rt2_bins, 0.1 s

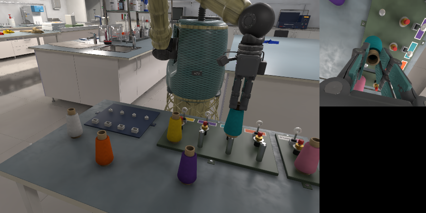R 769 107 212, 0 0 -100, -98 21 0, 24. Camera 1363 -63 455, -90 -12 -43, -14 99 3

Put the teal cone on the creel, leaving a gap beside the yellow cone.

0 128 128 125 128 128 128 218
